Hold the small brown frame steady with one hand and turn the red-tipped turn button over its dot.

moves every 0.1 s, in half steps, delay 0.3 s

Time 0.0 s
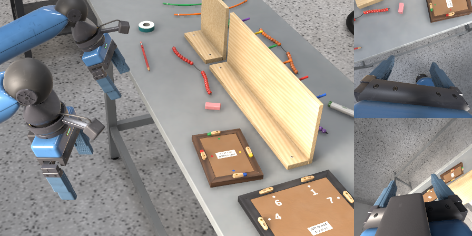C537 R457681444521597513519482597094e371655433 L468705553543590503486511402094e370668523

hold
B501501501
B505504502
B511508504
B516512506
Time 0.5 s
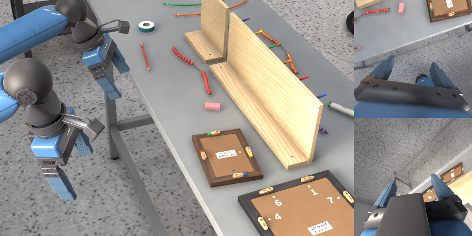C537 R457681444521597513519482597094e371655433 L468705553543590503486511402094e370668523

B520516508
B524519510
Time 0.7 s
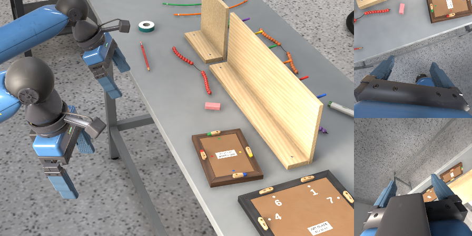C537 R458680445522597514519482597094e372655434 L469704554544590504486511402094e371668523

B528522512
B531524513
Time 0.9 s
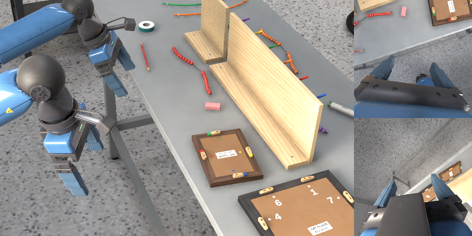C537 R464680447521597514518482597094e377655435 L473704556543590504487511401094e374668524

B533526514
B536527514
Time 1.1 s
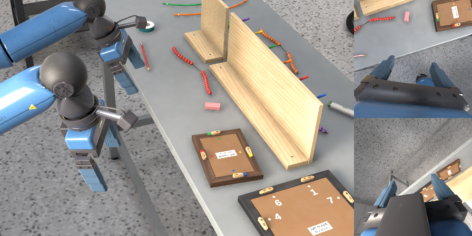C537 R472681450521597514516482597094e384655436 L480705560543590505489511401094e381668526

B537528515
B537529515
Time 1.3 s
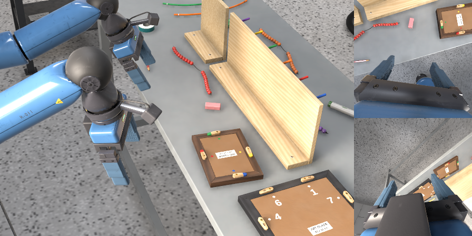C537 R482681455521597515514482597094e394655439 L487705564543590506491511401094e388668528

B536529515
B535527515
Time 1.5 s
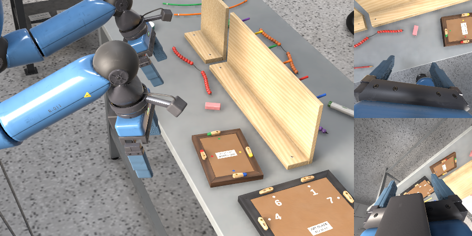C537 R493681459520597515512482598094e405655441 L495705569543590507493511401094e397668530

R497498501 B533525514
B531524513
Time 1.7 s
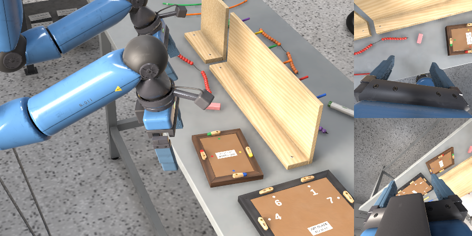C537 R504681465520597516510482598094e416655445 L504705574543590508495511401094e407668534

B528522511
B524519510
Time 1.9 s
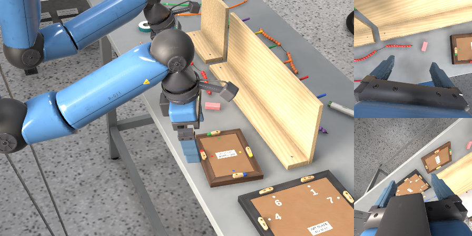C537 R515681470519597516507482598094e427655448 L512705580542590509498511401094e416668537

B520515508
B515511506
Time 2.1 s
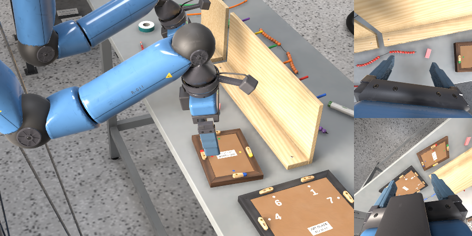C537 R523681475519597516506482598094e437655451 L519705584542590509500511401094e423668540

B510508504
B505504502
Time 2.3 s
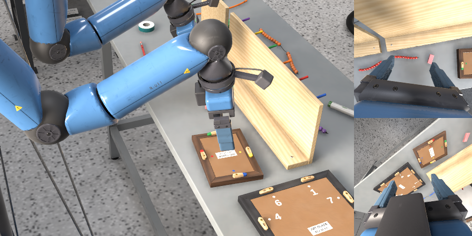C537 R530681479519597517504482598094e445655454 L524705588542590510501511401094e430668542

hold
hold
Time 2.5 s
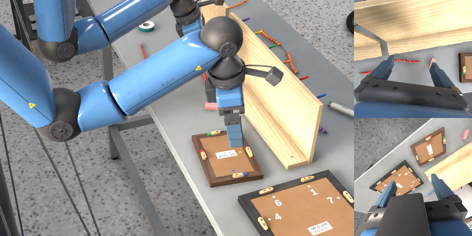C537 R534681481518597517503483598094e449655456 L527705590542590510502510401094e434668544

hold
hold
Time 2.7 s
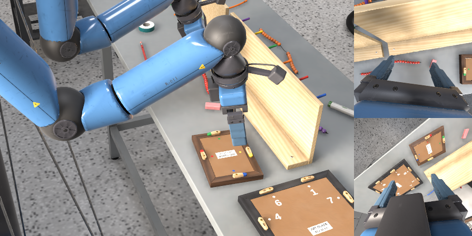C537 R535681482519597517503482598094e451655456 L527705591542590510502510401094e435668544

hold
hold
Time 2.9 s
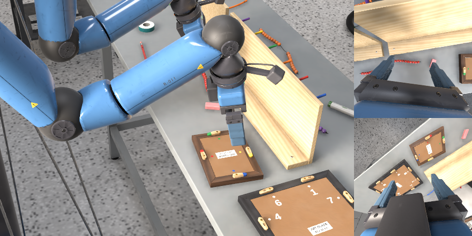C537 R534681481519597517503482598094e451655456 L527705590542590510502511401094e435668544

hold
L498498499
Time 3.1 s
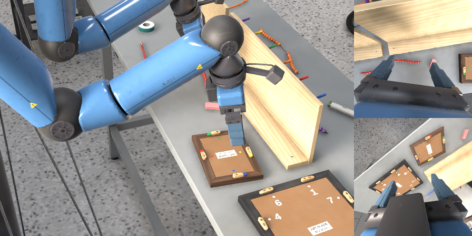C537 R534681481519597517503482598094e451655456 L527705590542590510502511401094e435668544

hold
R498500499500500500488 L498498499500500500481
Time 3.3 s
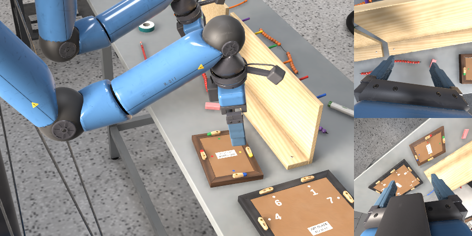C537 R534681481519597517503482598094e451655456 L527705590542590510502511401094e435668544

R498506505501506503500 L503502493502504501500
R496514514504514506476 L507506484501508503462
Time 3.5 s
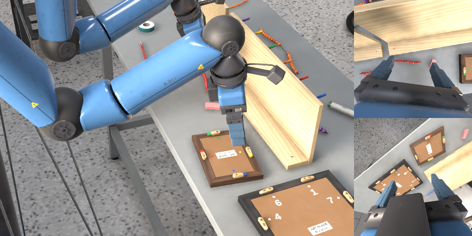C537 R534681481519597517503482598094e451655456 L527705590542590510502511401094e435668544

R487530529509528510500 L513512462502518505500
R480546546510546517469 L521516439505528509465
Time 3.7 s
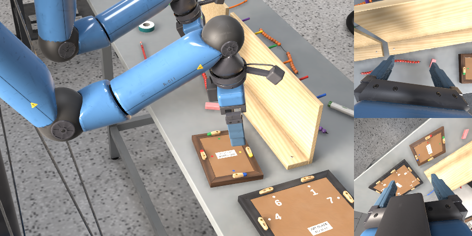C537 R534681481519597517504482598094e451655456 L527705590542590510502511401094e435668544

R474554554512558523500 L524516427507536510500
R474556558512560523486 L525512424507538510475
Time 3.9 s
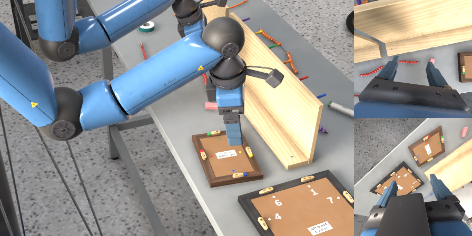C537 R533683483517597518512480597081e451655457 L528706587541591509497511401066e435668544

R474558558511560525500 L526512422505538509500
R475556557508560526488 L525514424503538508476
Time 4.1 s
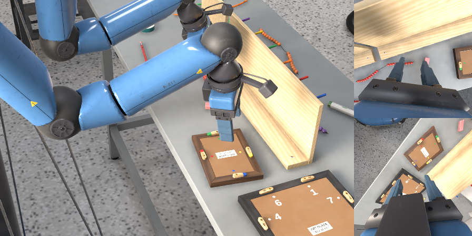C537 R531689489513597518532478592058e450656458 L531708580539592507484514402038e435668545

R475558557506560525500 L527518424503538508500
R475564557506560525500 L528518423503538508500
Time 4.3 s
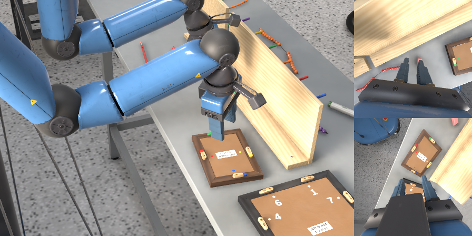C537 R528696496509598520555478581046e449656460 L533709571536593504470515406019e436668546

R475566552505556524500 L526524422501538507500
R477560547504550521500 L525530424501538507500
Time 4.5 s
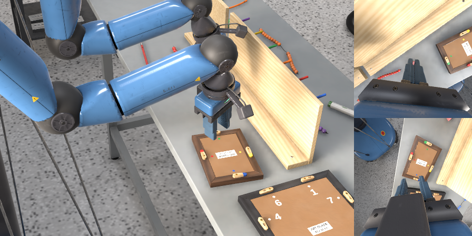C537 R525702502504598521574483565034e448656462 L536711563533594500456516412000e438668547

R484548537503538517500 L523532429500536504500
R490532522501524512500 L520534436501532503500
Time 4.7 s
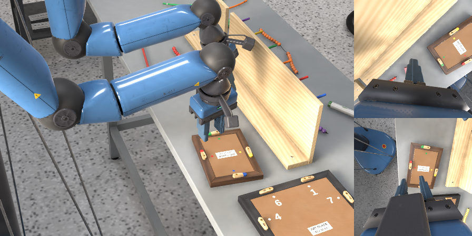C537 R522710508499597523588490547034e448655464 L539713554530595497443515419000e442668548

R495516511500514504500 L515530452499524502500
L509520469499516502500
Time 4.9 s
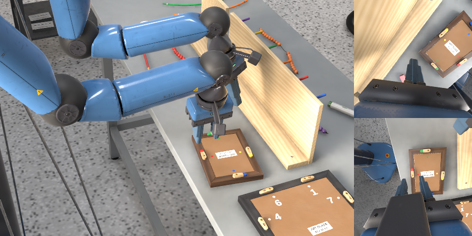C537 R520716513496597525595496530034e449654466 L542717546527596494431514429000e446668548

R498500499500500500500 L505510485
hold
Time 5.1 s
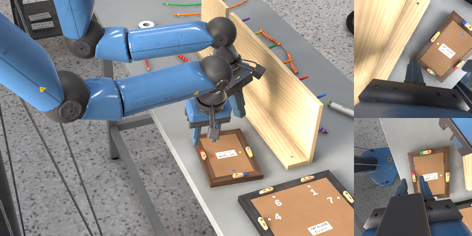C537 R519719515494597525597500523034e450653467 L544721539525597491424514437000e449668548

L500500500
hold
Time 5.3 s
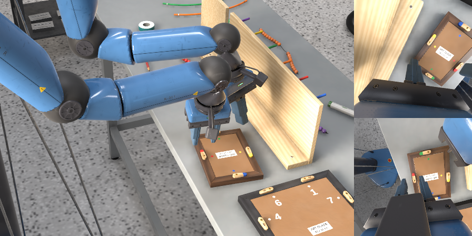C537 R519719515495597525598500521034e450653468 L545723536524597490421513441000e451668547

L500500500500502500500
R500506500 L500506500
R502516501 L502516501
